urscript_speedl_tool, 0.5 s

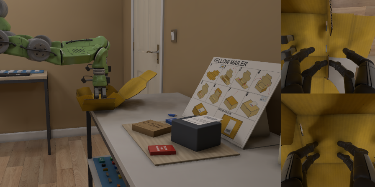R -204 326 1457, 1 100 0, -22 0 98, 49, tips 19 -33 147, 18 32 146, -18 33 147, -18 -33 147. L -213 283 1617, 0 100 0, -22 0 98, 74, tips 18 46 147, 18 -44 147, -18 -7 142, -18 7 142. Base. Camera 1123, 0 18 98, 100 0 0

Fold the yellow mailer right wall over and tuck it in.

speedl(in_tool([0.000, 0.000, 0.000, 0.00, 0.00, 0.00]), a=5) # right
rq_move(143) # right
set_thumb([-0.002, 0.000, -0.001]) # right
set_index([0.000, 0.002, 0.001]) # right
set_middle([0.000, 0.002, 0.002]) # right
set_ring([0.000, -0.003, 0.000]) # right
speedl(in_tool([0.016, -0.007, 0.007, 0.00, 0.00, 0.00]), a=5) # left
rq_move(102) # left
set_thumb([0.000, 0.000, 0.000]) # left
set_index([0.000, 0.000, 0.000]) # left
set_middle([0.000, 0.000, 0.000]) # left
set_ring([0.000, 0.000, 0.000]) # left
set_base([0.000, 0.000, 0.000])
